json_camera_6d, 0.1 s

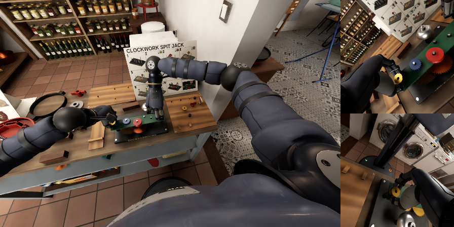R -51 -1 589, 0 58 82, 1 82 -58, 22, tips 15 28 124, 24 65 125, 6 65 125, -9 40 59, -21 40 53. L -274 42 559, -1 57 82, 2 82 -57, 22, tips 15 -27 124, 23 -64 125, 6 -65 125, -9 -40 60, -21 -40 54. Base. Camera 1403, 0 -58 -82
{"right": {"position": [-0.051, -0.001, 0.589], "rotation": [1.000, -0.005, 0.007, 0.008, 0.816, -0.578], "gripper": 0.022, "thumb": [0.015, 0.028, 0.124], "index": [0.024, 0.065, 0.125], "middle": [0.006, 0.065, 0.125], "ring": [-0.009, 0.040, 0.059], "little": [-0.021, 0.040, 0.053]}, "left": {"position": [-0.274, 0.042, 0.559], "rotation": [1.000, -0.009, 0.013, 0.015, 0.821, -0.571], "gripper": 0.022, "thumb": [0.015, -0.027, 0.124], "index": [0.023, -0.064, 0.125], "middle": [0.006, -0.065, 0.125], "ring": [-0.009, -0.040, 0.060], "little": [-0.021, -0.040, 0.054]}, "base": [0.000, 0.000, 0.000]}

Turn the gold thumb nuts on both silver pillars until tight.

{"right": {"position": [-0.051, -0.002, 0.589], "rotation": [0.999, 0.031, -0.018, -0.036, 0.816, -0.578], "gripper": 0.007, "thumb": [0.016, 0.039, 0.121], "index": [0.023, 0.060, 0.124], "middle": [0.006, 0.061, 0.123], "ring": [-0.010, 0.040, 0.058], "little": [-0.021, 0.040, 0.052]}, "left": {"position": [-0.273, 0.042, 0.559], "rotation": [1.000, 0.027, -0.012, -0.029, 0.820, -0.571], "gripper": 0.007, "thumb": [0.016, -0.042, 0.120], "index": [0.023, -0.058, 0.123], "middle": [0.006, -0.058, 0.123], "ring": [-0.009, -0.041, 0.057], "little": [-0.021, -0.041, 0.052]}, "base": [0.000, 0.000, 0.000]}
